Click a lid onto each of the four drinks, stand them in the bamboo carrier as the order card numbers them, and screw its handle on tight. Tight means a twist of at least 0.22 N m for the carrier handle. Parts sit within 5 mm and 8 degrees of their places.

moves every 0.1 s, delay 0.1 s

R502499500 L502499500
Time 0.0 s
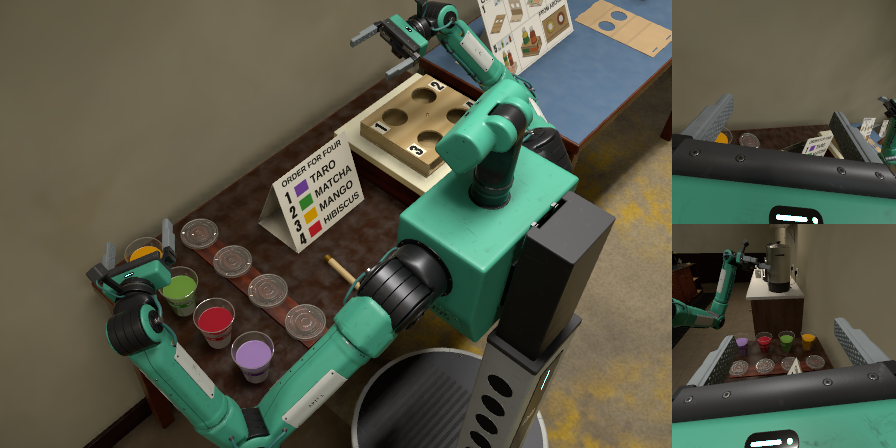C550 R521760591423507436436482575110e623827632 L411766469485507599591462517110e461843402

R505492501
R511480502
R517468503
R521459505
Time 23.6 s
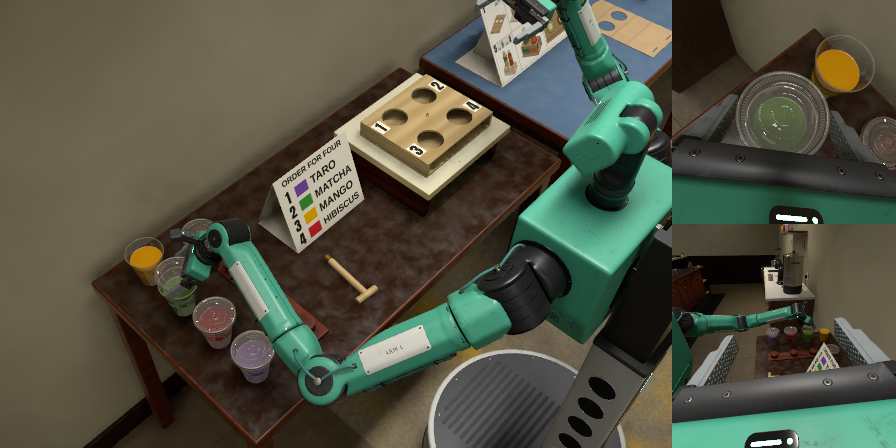C550 R590738593423507437437482575110e681813635 L408849504433574505508500600100e498832428

hold
L501507501
L500515501
L500518501
L500515500
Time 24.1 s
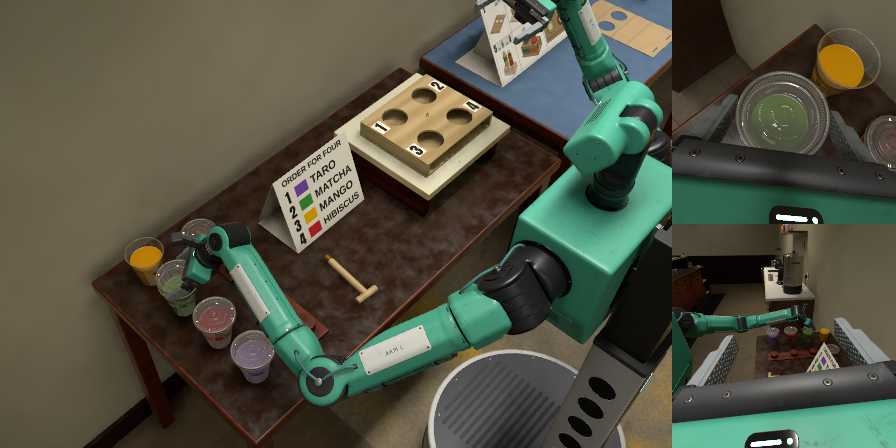C550 R590738593423507437437482575110e681813635 L408853505433574505508500600100e499833429

L501511500
L501506500
L501504500
L501505499
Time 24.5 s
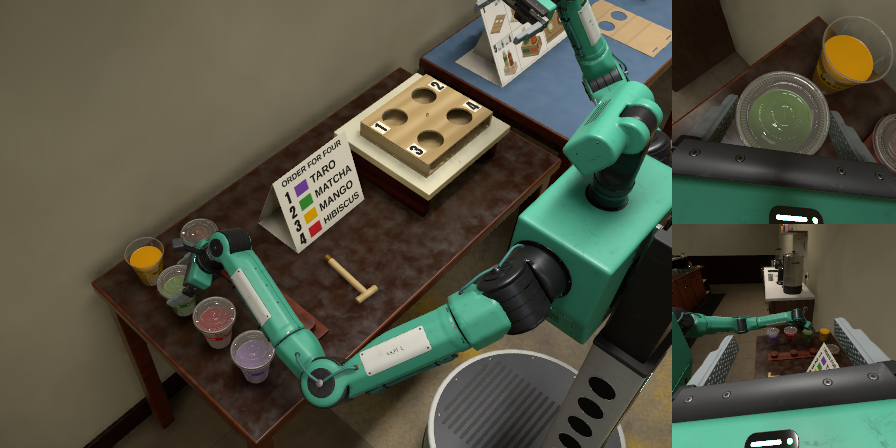C550 R590738593423507437437482575110e681813635 L408858505433574505508500600100e500835429

L501507499
L501509500
L501512500
L501514500
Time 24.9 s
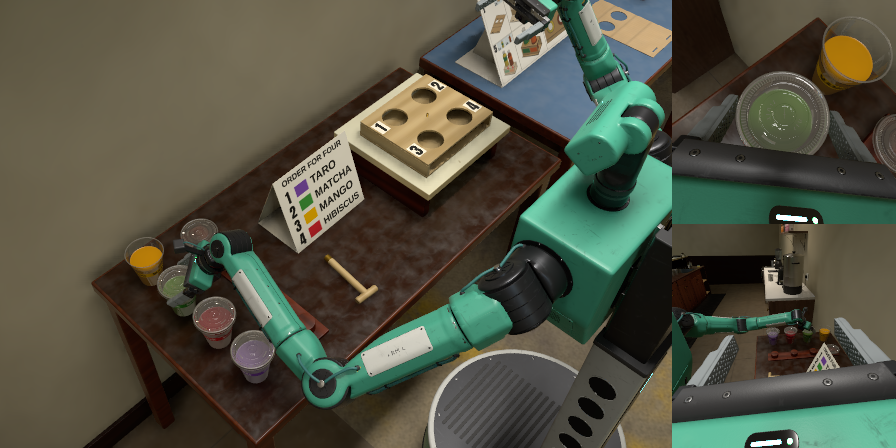C550 R590737593423507437437482575110e681813635 L408858505432573506508499600100e500835428

hold
L501514500
hold
hold
L501506500
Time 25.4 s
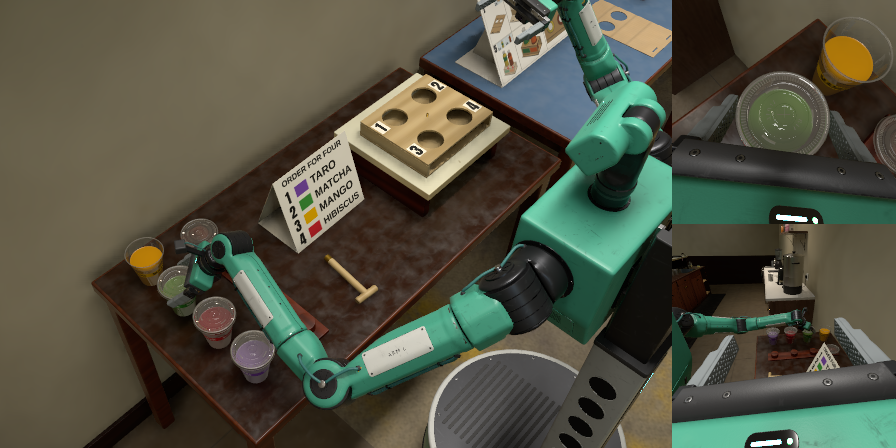C550 R590738593423507437437482575110e680813635 L408858505431572506508500600100e500835428

L501500500499500497510
L501499500
hold
hold
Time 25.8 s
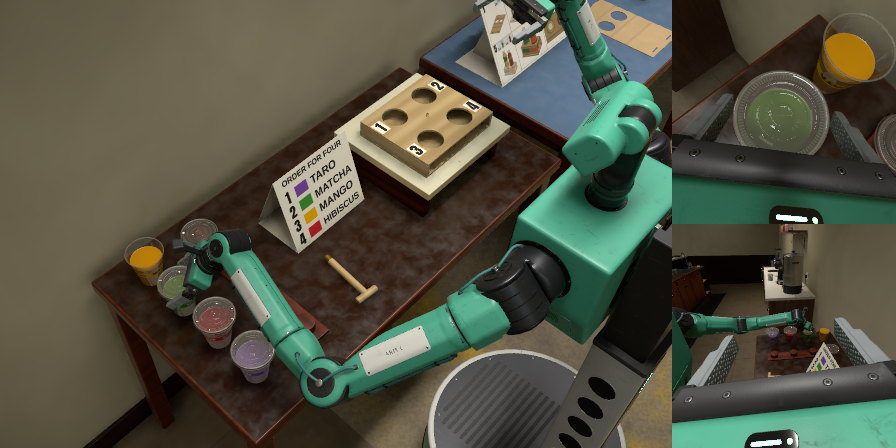C550 R589738593423507437437482575110e680813635 L408859505433574505508500600110e500835429

L502495499
L501485499
L501473503500501500500
L503469516500505500500
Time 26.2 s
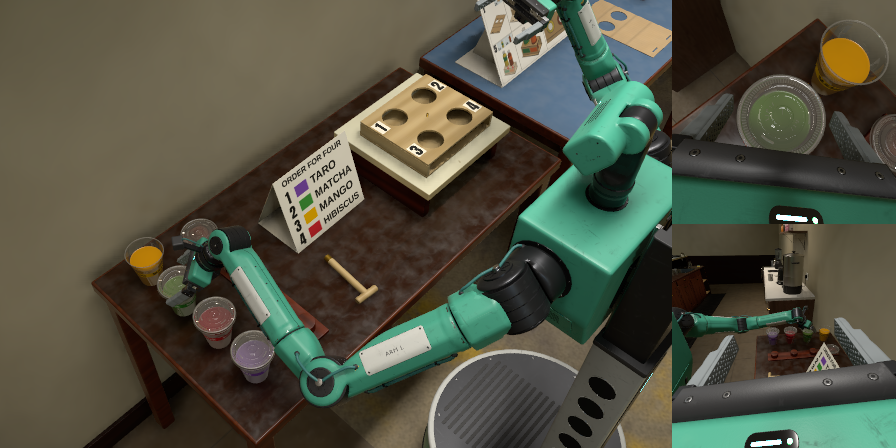C550 R589738593423507437437482575110e681813635 L408853506433574506509500600110e499833429

L504473532501509501500
L505483545501512502500
L506493552500514502500
L506498555500514501500
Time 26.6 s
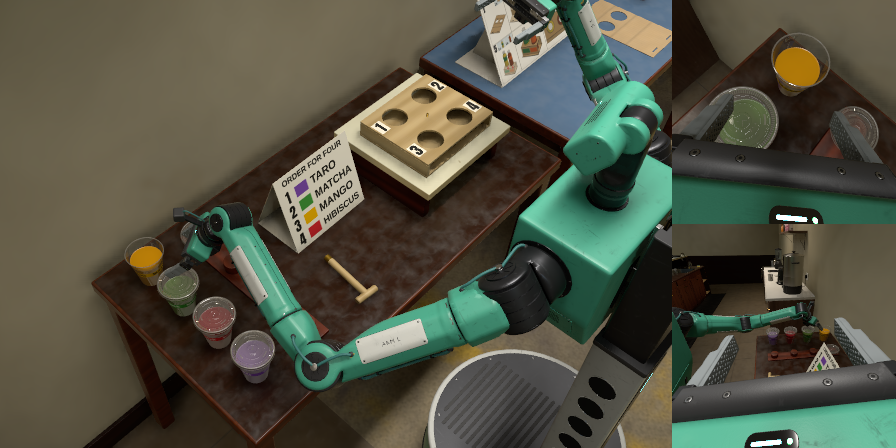C550 R590738593423507437437482575110e681813635 L409845521434573516523500597110e496831436

L506499554501514501500
L507504552501514502500
L507512549501514502500
L506527539501511501500
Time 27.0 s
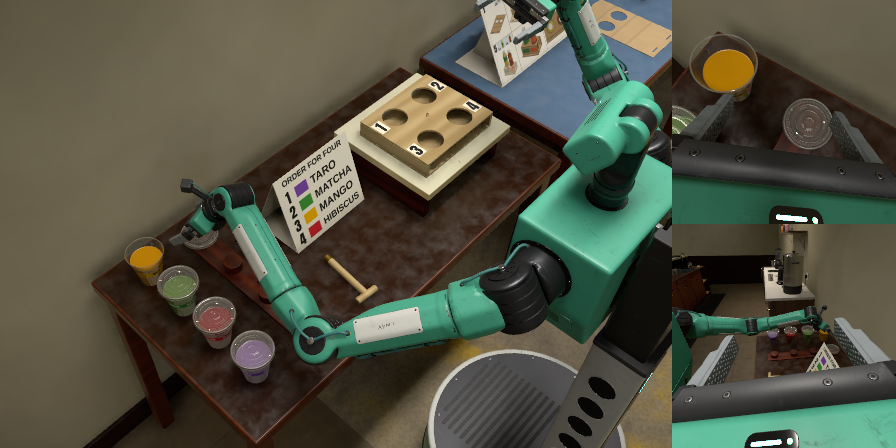C550 R590738593423507437437482575110e681813635 L412848547438572531545500589110e496831454

L504538528501508501500
L502539518501505501500
L502531512501503501500
L502518506
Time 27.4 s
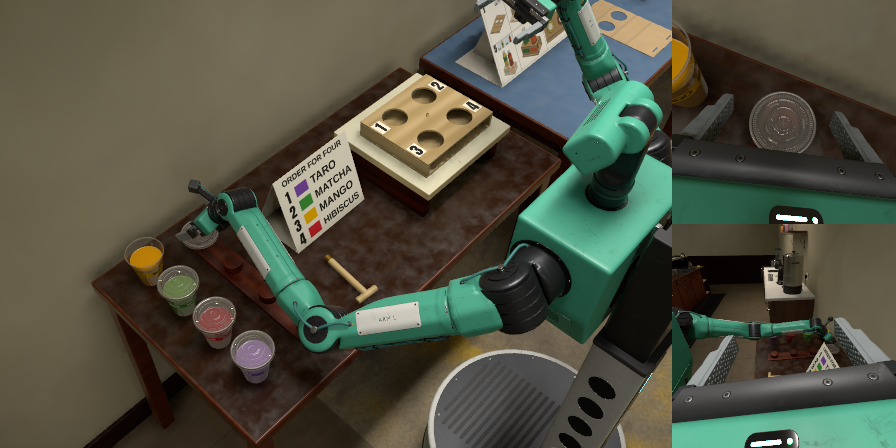C550 R590738593423507437437482575110e681813635 L413862556440571537552500585110e498834459

L501505501500501500500
hold
hold
L500511499
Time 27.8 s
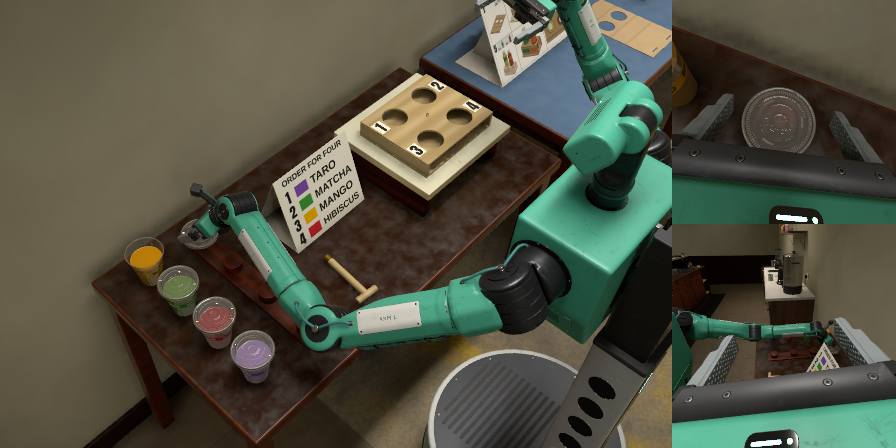C550 R590738593423507437437482575110e681813635 L413865557440571538553500585110e499836460

L499522499
L500525499
L501519499
L501511498
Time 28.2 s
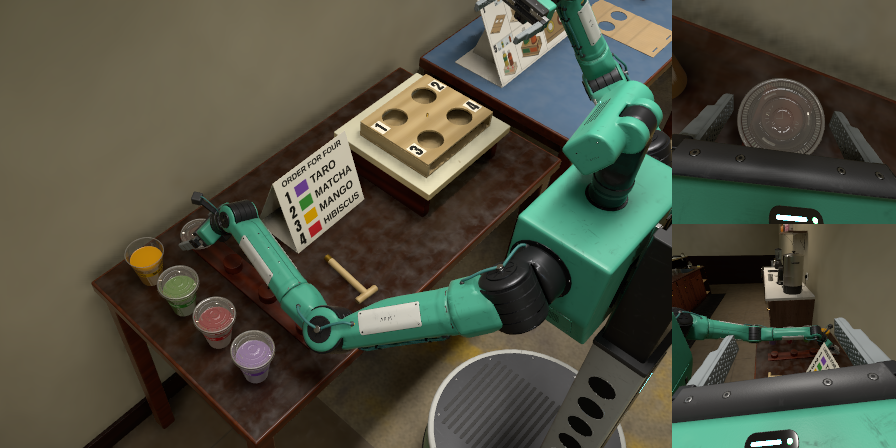C550 R590738593423507437437482575110e681813635 L413874557441571538553500585110e500838461

L500502499
hold
L501499499500500500478
L501499499
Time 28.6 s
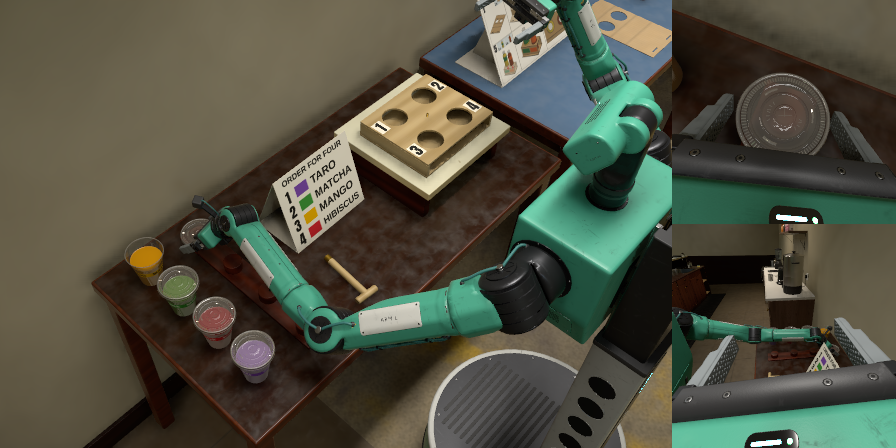C550 R590738593423507437437482575110e681813635 L413876557440571538553500585110e501839461

hold
hold
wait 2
L498486497
L496472494
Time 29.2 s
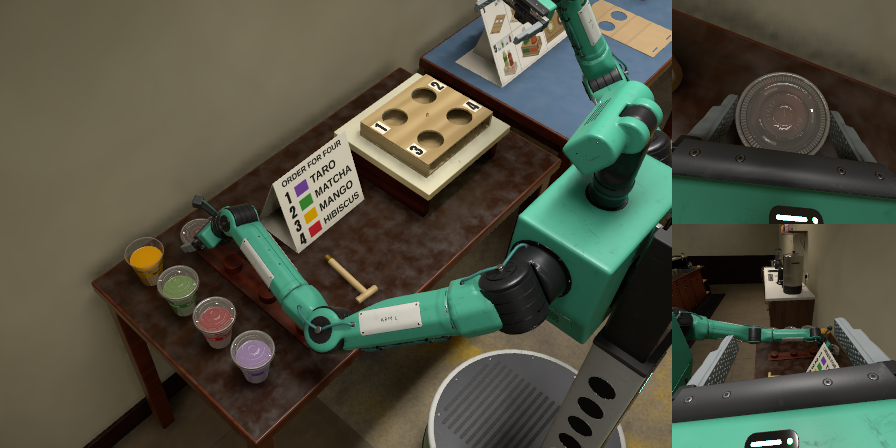C550 R590738593423507437437482575110e681813635 L412874557440571537553500585100e500838461

L493459491
L491455488500501500500
L486453483e491483496
L482459479500501500500
